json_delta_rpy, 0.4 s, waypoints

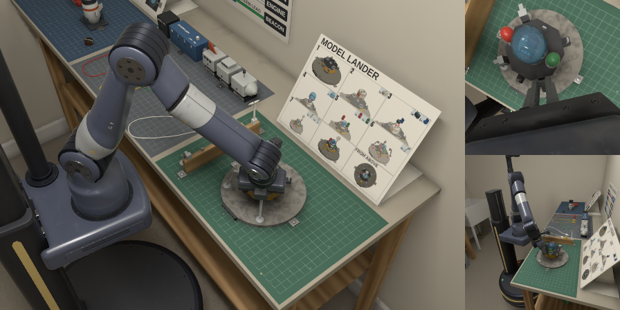R 416 -231 84, 21 27 -94, 80 -60 0, 14. Base. Camera -36 -890 1096, 33 59 -74, 87 -49 -1

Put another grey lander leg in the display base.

{"arm": {"rotation": {"roll": -0.3, "pitch": 0.4, "yaw": 0.0}, "grip": 0.22}, "base": {"forward": 0.9, "left": -0.1, "turn_left": 0.0}}
